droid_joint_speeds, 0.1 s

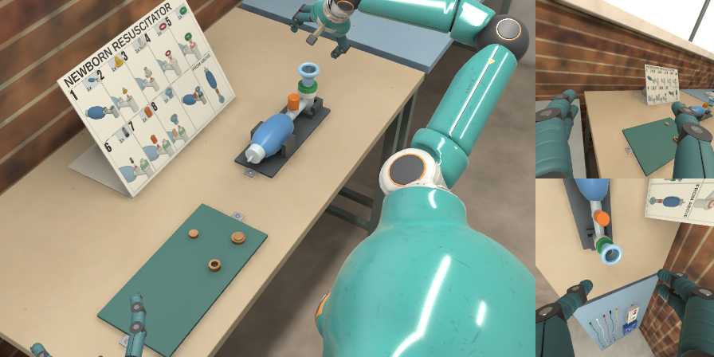R joints 95 137 -63 111 90 -73 18, 388 -631 1056, 37 -44 -82, 88 -10 46, 89, tips 0 -54 146, 12 52 146, -12 52 147. L joints 14 72 31 143 -109 31 -63, 467 215 1073, 77 -64 -7, -62 -77 15, 126, tips 0 75 145, 12 -74 147, -12 -74 147. Torso joints 377. Base. Camera 52 631 1919, 24 -66 -71, -94 -34 1

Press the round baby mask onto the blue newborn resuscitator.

done
